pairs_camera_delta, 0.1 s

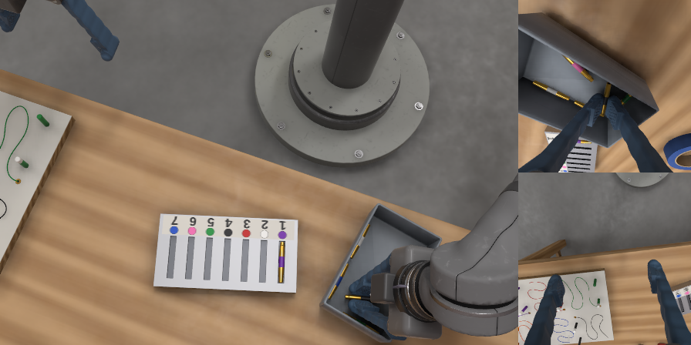R -258 -181 724, -1 29 96, 96 29 -8, 124. L 142 172 770, -26 25 93, -11 95 -29, 6. Camera 1618, 1 -29 -96

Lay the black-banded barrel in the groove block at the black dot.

R: position x=+0 y=+0 z=+0 | L: position x=-9 y=-19 z=-42 rotation rx=+0.3 ry=-1.9 rz=-4.7 grip=+2
